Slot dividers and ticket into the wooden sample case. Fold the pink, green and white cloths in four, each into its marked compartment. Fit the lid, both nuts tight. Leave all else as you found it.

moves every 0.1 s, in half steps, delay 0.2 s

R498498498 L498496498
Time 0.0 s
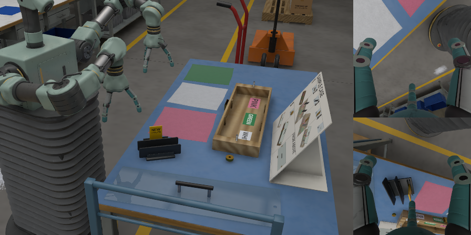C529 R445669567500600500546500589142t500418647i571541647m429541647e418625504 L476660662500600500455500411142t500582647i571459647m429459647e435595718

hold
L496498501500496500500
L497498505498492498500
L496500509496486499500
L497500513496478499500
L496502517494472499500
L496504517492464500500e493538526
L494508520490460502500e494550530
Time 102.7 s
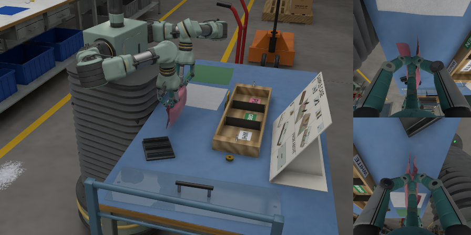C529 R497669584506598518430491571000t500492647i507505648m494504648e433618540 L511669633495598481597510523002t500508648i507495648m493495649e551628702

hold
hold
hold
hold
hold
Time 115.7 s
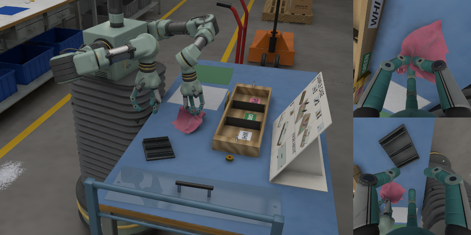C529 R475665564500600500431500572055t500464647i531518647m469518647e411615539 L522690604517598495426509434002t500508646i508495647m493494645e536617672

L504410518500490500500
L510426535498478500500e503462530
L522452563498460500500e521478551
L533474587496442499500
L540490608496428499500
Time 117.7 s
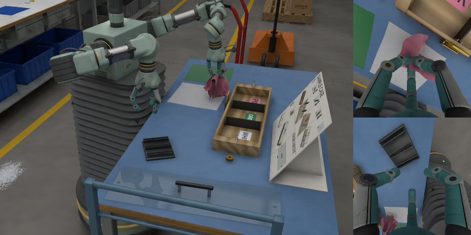C529 R475665565500600500431500572055t500464647i531518647m469518647e410615539 L556677668515598513568499426002t500508646i508496647m494494645e550611730

L590524472499500494500
L588518472498500492500
L587514475496500493500
L585514475496500493500
L581516476496500493500
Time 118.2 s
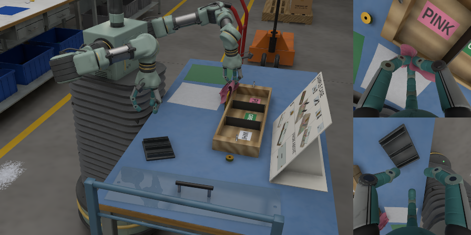C529 R475665564500600500431500572055t500464647i531518647m469518647e410615539 L573682663518598513568497427002t500508646i508496647m494494645e551615725

L577520477
L571522478498500492500
L567526481
L560528483499500494500
L552530486
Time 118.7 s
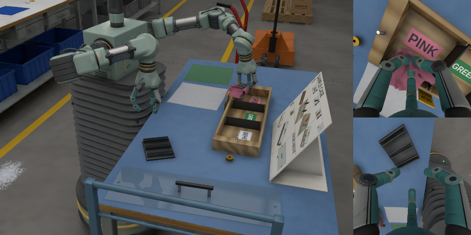C529 R475665564500600500431500572055t500464647i531518647m469518647e410615539 L591687657522597512568493427002t500508646i508496647m494494645e552620715

L541532489499500496500
L533534491
L525536494
L521534495
L516526497
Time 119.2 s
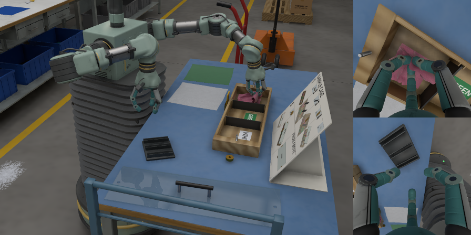C529 R475665564500600500431500572055t500464647i531518647m469518647e410615539 L600693654524596511568492427002t500508646i508496647m494494645e552625710

L512518497t500471479i463521464m533521468
L506510501t500479486i471516475m525517479
Lt500496496i490505492m507506494
Lt500508500i505496499m493498501
L498498502t500510500i508494499m490497501
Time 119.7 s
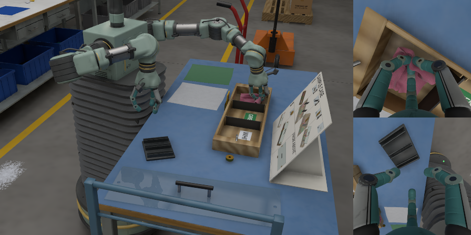C529 R475665564500600500431500572055t500464647i531518647m469518647e410615539 L603699653524596511568492427002t500509646i509496647m493494645e552630706

Lt500510501i508493500m489496502
Lt500505501i506496501m493497501
Lt500501501i502499501m498499501
Lm501500500
Lt500499500
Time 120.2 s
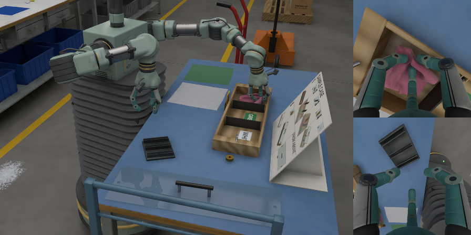C529 R475665564500600500431500572055t500464647i531518647m469518647e410615539 L603699653524596511568492427021t500519647i516491647m484491647e552630706

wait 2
L497492503
L496484501
L492468500
L489454498t500504500i503498500m496498500
L487434497t500505500i504498500
L485424497
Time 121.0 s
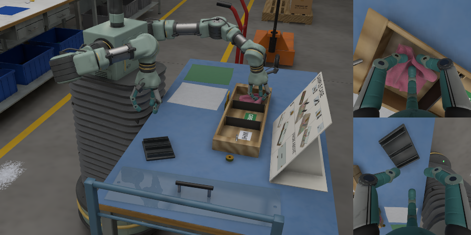C529 R475665564500600500431500572055t500464647i531518647m469518647e410615539 L603696653524596511568492427021t500518647i516491647m484491647e552629706

L487426499
L487442499
L492464502
hold
hold
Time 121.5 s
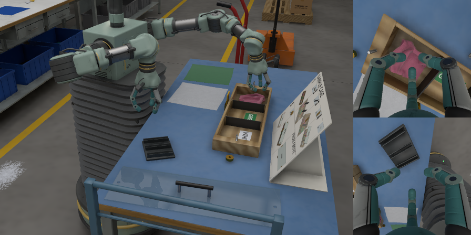C529 R475665564500600500431500572055t500464647i531518647m469518647e410615539 L600683652524596511568491427030t500523647i520489647m480489647e551620707

hold
B500500501
B497504509
B492512523
R500494508500500500500 B485520540
L501496514 B480527554
